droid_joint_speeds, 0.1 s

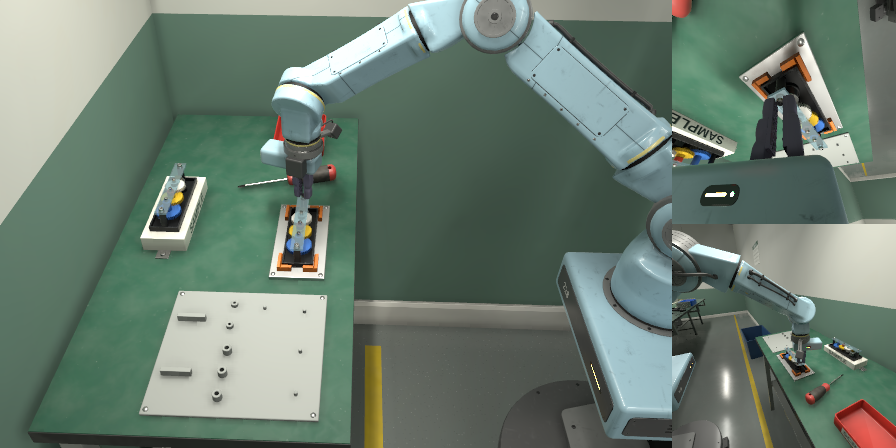R joints 34 54 29 76 -46 68 -89, 649 -196 62, 0 0 -100, -94 33 0, 8. Torso joints 440. Base. Camera 555 698 741, 3 -76 -65, -100 -4 0

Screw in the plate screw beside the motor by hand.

[-0.22, -0.08, -0.42, -0.01, 0.44, -0.10, 1.82, 1.00, 0.000, 0.000, 0.000, 0.00]
